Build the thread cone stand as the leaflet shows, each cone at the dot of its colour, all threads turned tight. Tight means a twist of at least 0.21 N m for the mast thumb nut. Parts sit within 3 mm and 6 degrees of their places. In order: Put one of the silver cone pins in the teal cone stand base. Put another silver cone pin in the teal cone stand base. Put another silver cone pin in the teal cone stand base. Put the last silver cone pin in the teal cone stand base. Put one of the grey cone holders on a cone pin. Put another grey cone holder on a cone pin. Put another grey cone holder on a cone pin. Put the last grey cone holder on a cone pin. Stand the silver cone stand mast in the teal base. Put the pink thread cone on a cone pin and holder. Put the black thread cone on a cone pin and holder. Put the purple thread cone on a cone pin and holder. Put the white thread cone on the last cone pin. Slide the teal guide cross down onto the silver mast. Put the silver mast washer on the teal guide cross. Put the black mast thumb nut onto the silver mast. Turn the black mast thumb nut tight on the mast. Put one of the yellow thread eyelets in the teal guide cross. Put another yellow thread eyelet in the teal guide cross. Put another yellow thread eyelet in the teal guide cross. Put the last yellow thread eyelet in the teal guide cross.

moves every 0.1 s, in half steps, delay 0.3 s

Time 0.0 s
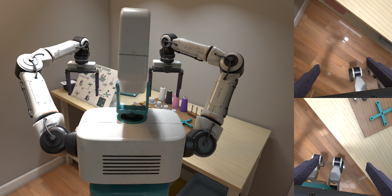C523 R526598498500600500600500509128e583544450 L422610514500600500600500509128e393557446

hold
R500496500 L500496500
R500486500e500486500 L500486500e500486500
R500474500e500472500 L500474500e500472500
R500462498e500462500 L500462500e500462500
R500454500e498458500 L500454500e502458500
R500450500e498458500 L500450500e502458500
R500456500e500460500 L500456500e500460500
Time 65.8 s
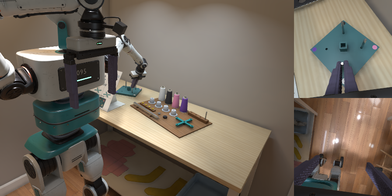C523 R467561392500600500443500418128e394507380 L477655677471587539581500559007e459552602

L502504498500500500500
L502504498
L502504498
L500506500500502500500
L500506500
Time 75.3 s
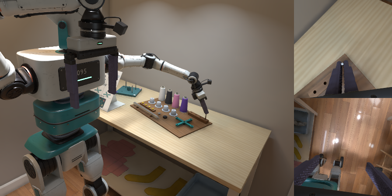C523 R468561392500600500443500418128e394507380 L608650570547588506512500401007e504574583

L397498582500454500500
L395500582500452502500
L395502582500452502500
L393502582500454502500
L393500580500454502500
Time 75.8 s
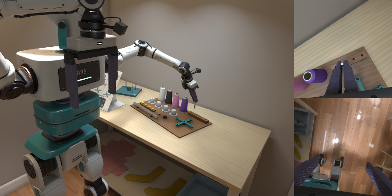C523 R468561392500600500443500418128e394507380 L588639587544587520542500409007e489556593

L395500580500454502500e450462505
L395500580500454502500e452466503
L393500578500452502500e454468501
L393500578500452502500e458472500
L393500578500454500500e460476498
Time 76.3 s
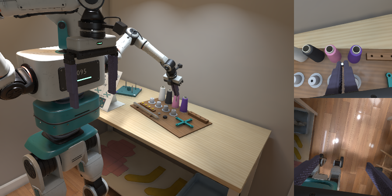C523 R467561392500600500443500418128e394507380 L558639609531588537577500437007e474541596

L394500576500454500500e462478496
L396498576500454502500e466484496
L396498576500454502500e470488498
L394500574500454500500e472492498
L394500574502454500500e474496501
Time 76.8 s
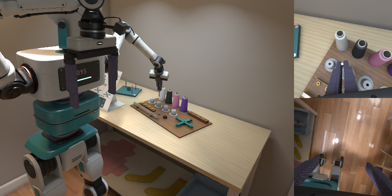C523 R467561392500600500443500418128e394507380 L528639631511588546597500477007e462533595

L394498574502454502500e476504503
L396498574500454502500e480508505
L396500572500454500500e482514507
L394498572502454500500e481520509
L396498570502454500500e483530513
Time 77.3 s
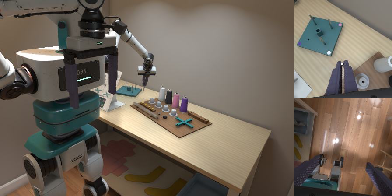C523 R467561392500600500443500418128e394507380 L499639652490588547598500522007e454532595

L396500570500454502500e489538515
L400506569500456502500e497552520
L417532557502462500500
L437556545502472500500
L466560526502486502500
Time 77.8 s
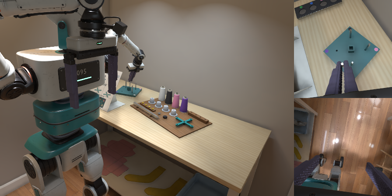C523 R467561392500600500443500418128e394507380 L469639673470588537578500563007e449539599

L490550507
L500528500
hold
L502500500
hold
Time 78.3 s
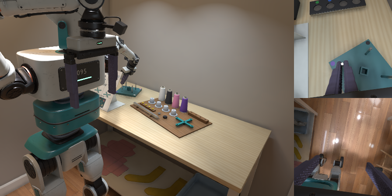C523 R468561392500600500443500418128e394507380 L454651683462588529562500578007e451556603

hold
L502504502
L502508502
L502510502500500498500
L502510502
L500510502
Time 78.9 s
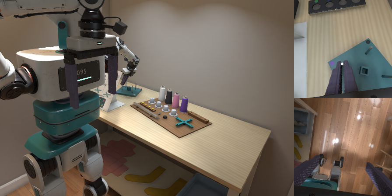C523 R467561392500600500443500418128e394507380 L454653683462588530563500578007e451557603

L500510500
L502512500
L502512500
L502510500
L502510500e494510500
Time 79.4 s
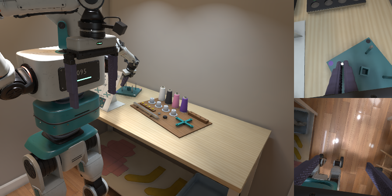C523 R467561392500600500443500418128e394507380 L454655683463588530562500578007e452560604

Le492508500
hold
hold
hold
L502502500500500500516
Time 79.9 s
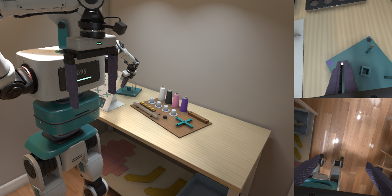C523 R467561392500600500443500418128e394507380 L454658683463588530562500578007e452562604

hold
hold
hold
hold
hold
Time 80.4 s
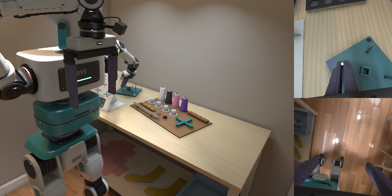C523 R467561392500600500443500418128e394507380 L455658683462588530562500578011e452562604

hold
hold
L500474500
L504446496500502500532
L527442481498510498500
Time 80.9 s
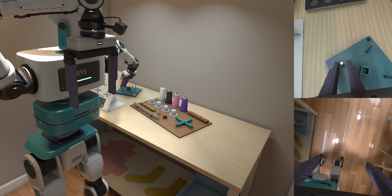C523 R467561392500600500443500418128e394507380 L455658683463588530563500578023e452562604

L554452463496520498500
L579474444494528498500e497446490
L596494433490534497500e503460490
L602502428490536497500e510472493
L602504428492536498500
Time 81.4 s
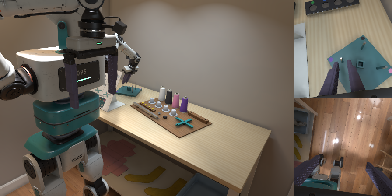C523 R467561392500600500443500418128e394507380 L461646679466588532569500573023e450550602

L602506428490536495500
L602512430490538495500
L598520433488548495500e514508503
L596528435486556495500e506520506
L589532441486558495500
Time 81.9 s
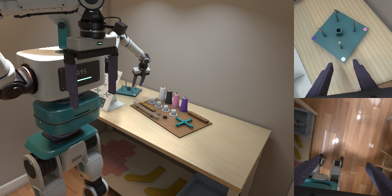C523 R467561392500600500443500418128e394507380 L489646659480592534589503545055e453541600

L581536446486556495500
L558536461490540495500
L533534476494522496500
L515520491
L502506498500502500500
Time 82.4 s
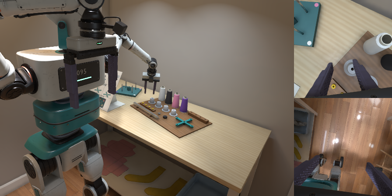C523 R467561392500600500443500418128e394507380 L515654642500596528600502495055e457546601

hold
L500500500
hold
L500504498
L498508498
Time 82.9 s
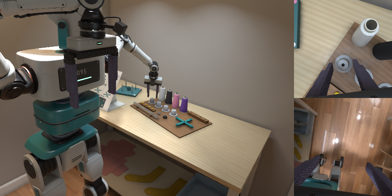C523 R467561392500600500443500418128e394507380 L519658639504597526599500484055e460548601

L498510498500498500500
L498510498
L498510500
L500510500
L502510500
L500510500
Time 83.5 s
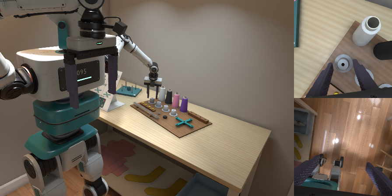C523 R467561392500600500443500418128e394507380 L519660638504597526599500485055e461549601

L498510500
L500508500
L500508500
L500510500
L500510500
